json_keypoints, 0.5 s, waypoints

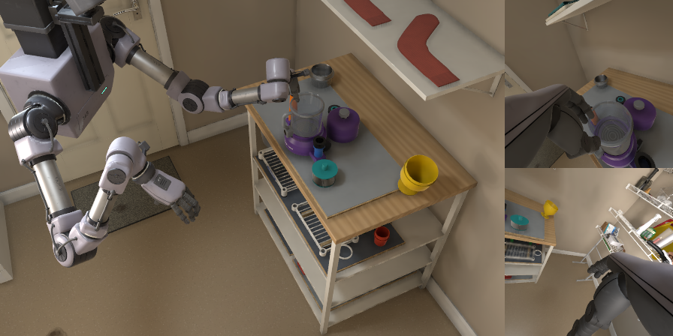R 449 -260 365, 0 0 -100, 100 0 0, 96, tips 15 -12 123, 26 105 124, 5 106 125, -16 106 122, -40 102 103. L 649 342 304, 29 6 -96, 32 -95 4, 31, tips 15 -24 124, 23 -70 125, 5 -70 125, -13 -70 121, -33 -71 110. Base. Camera 932 -988 1464, -22 62 -75, 96 28 -4
{"right": {"points": [448.9, -260.4, 485.2, 391.0, -260.4, 365.2, 507.0, -260.3, 365.3], "thumb": [15.0, -12.0, 123.1], "index": [25.9, 105.4, 124.4], "middle": [5.0, 106.3, 125.3], "ring": [-16.1, 106.2, 121.7], "little": [-39.7, 102.0, 103.2]}, "left": {"points": [614.4, 334.5, 418.8, 657.3, 317.8, 305.1, 640.7, 366.0, 303.2], "thumb": [14.7, -23.9, 124.1], "index": [22.5, -69.9, 125.0], "middle": [5.0, -69.9, 125.3], "ring": [-12.8, -70.0, 121.5], "little": [-33.0, -70.8, 109.6]}, "base": [0.0, 0.0, 0.000]}

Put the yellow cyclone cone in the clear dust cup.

{"right": {"points": [448.7, -260.6, 485.3, 390.8, -260.5, 365.2, 506.8, -260.4, 365.4]}, "left": {"points": [614.8, 306.3, 419.3, 655.6, 295.0, 304.2, 639.0, 343.3, 304.9], "thumb": [14.8, -23.8, 124.2], "index": [22.4, -70.0, 125.0], "middle": [5.0, -70.0, 125.3], "ring": [-13.3, -70.0, 121.3], "little": [-32.7, -70.9, 109.6]}, "base": [0.0, 0.1, 0.000]}
